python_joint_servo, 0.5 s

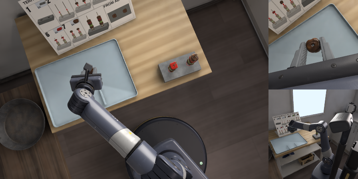R joints -8 25 71 -31 59 56, 624 -17 976, 49 -37 -79, -60 -80 0, 31. Torso joints 320. Base. Camera 360 -41 1869, 10 -7 -99, -66 -75 -1
arm.servo_j([-0.142, 0.437, 1.243, -0.535, 1.024, 0.970])
arm.gripper.move(0.031)
torso.move(0.320)
base.move(0.000, 0.000, 0.000)

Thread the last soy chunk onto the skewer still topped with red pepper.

arm.servo_j([0.120, 0.196, 1.436, -0.317, 0.910, 0.528])
arm.gripper.move(0.027)
